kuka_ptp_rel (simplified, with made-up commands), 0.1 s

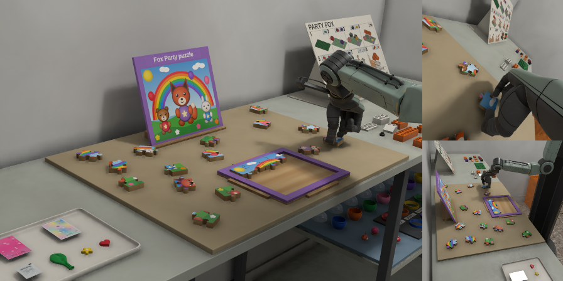R joints 43 -3 98 -34 -80 67, 325 -369 24, 0 0 -100, -31 -95 0, 20, tips 23 28 130, 23 82 131, 8 52 84, -13 49 75. Torso joints 771. Base. Camera 302 1242 585, 21 -91 -35, -97 -25 6

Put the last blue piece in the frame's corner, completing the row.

PTP_REL {A1 0.11, A2 -0.95, A3 2.35, A4 1.21, A5 0.94, A6 -4.01}
GRIP(5.5)
SET_middle({middle_x 0.0, middle_y 0.0, middle_z -1.2})
SET_ring({ring_x 0.0, ring_y 0.5, ring_z -1.9})
